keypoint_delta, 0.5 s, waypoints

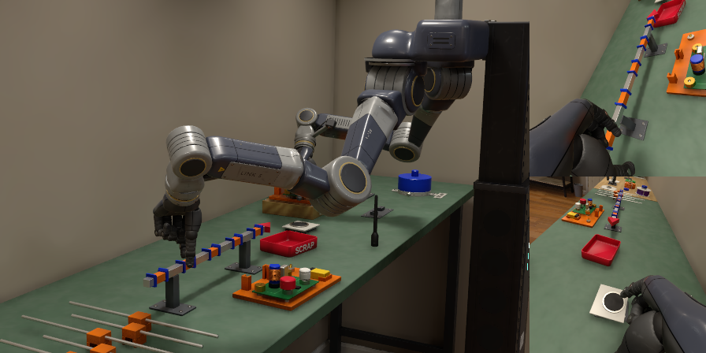R 135 444 2060, 34 91 -26, -65 3 -76, 70, tips 15 -11 123, 15 104 124, 6 43 74, -10 40 66, -21 39 59. L -140 397 1298, 0 100 -1, 29 -1 -96, 23, tips 16 -20 125, 16 -74 126, 6 -43 74, -10 -41 66, -21 -39 59. Base. Camera 533, 0 19 98, 100 -1 0

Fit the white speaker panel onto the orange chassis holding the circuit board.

R443546444510495503518490485t500500500i500500500m500500500r500500500l500500500 L500500499498501506501501497t500500500i500500500m500500500r500500499l500500500 B500500500
